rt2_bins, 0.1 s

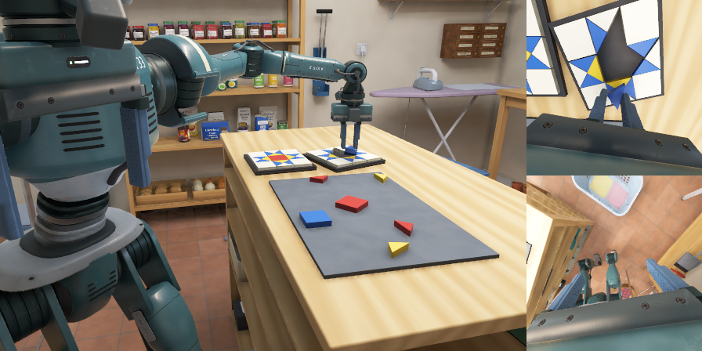R 355 -217 253, 0 0 -100, 0 -100 0, 110. L 241 717 64, 0 0 -100, 84 54 0, 25. Base. Camera 653 -399 376, -51 79 -33, 84 54 -2

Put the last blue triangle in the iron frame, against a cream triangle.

0 128 128 128 128 128 128 0 114 141 126 128 127 151 214 128 128 128
